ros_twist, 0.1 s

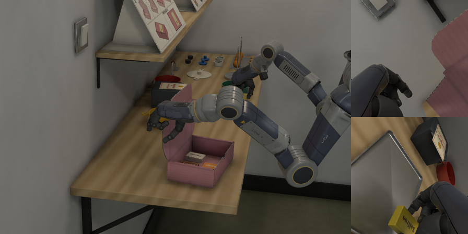R 551 -381 52, 2 -38 -92, 98 19 -6, 18, tips 15 24 124, 15 70 125, 6 44 73, -10 40 65, -21 39 59. L 598 372 175, 50 0 -87, -87 0 -50, 23, tips 15 -20 124, 15 -73 126, 7 -43 74, -10 -40 66, -21 -39 59. Base. Camera 37 1744 799, 33 -87 -36, -93 -36 2

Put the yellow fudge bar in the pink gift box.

right_twist: {linear: {x: -0.031, y: 0.203, z: 0.101}, angular: {x: -0.04, y: 0.03, z: 0.60}}
right_gripper: {position: 0.003}
right_thumb: {thumb_x: 0.003, thumb_y: -0.024, thumb_z: 0.009}
right_index: {index_x: -0.004, index_y: 0.023, index_z: 0.006}
right_middle: {middle_x: 0.000, middle_y: 0.001, middle_z: -0.016}
right_ring: {ring_x: 0.000, ring_y: 0.000, ring_z: -0.017}
right_little: {little_x: 0.004, little_y: -0.001, little_z: -0.016}
left_twist: {linear: {x: 0.000, y: 0.000, z: 0.000}, angular: {x: 0.00, y: 0.00, z: 0.00}}
left_gripper: {position: 0.023}
left_thumb: {thumb_x: 0.000, thumb_y: 0.000, thumb_z: 0.000}
left_index: {index_x: 0.000, index_y: 0.000, index_z: 0.000}
left_middle: {middle_x: 0.000, middle_y: 0.000, middle_z: 0.000}
left_ring: {ring_x: 0.000, ring_y: 0.000, ring_z: 0.000}
left_little: {little_x: 0.000, little_y: 0.000, little_z: 0.000}
cmd_vel: {linear: {x: 0.000, y: 0.000}, angular: {z: 0.00}}
